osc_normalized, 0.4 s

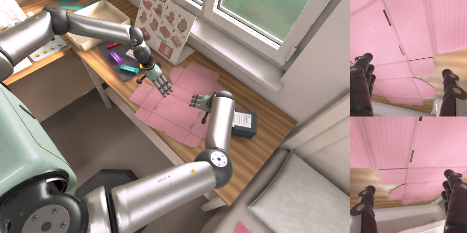R 731 -105 853, 33 37 -87, -50 85 17, 126, tips 0 -75 145, 23 74 147, 0 74 147, -23 74 147. L 644 155 857, 20 -21 -96, 13 97 -19, 126, tips 0 76 145, 23 -74 147, 0 -74 147, -23 -74 147. Base. Camera 227 -364 1696, 36 33 -87, 72 -69 3

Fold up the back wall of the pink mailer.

[0.009, -0.014, -0.199, 0.000, 0.000, 0.000, -1.00, 0.000, 0.000, 0.000, 0.000, 0.000, 0.000, 0.000, 0.000, 0.000, 0.000, 0.000, 0.000, -0.005, -0.007, -0.210, 0.000, 0.000, 0.000, -1.00, 0.000, 0.000, 0.000, 0.000, 0.000, 0.000, 0.000, 0.000, 0.000, 0.000, 0.000, 0.000, 0.000, 0.000, 0.000]
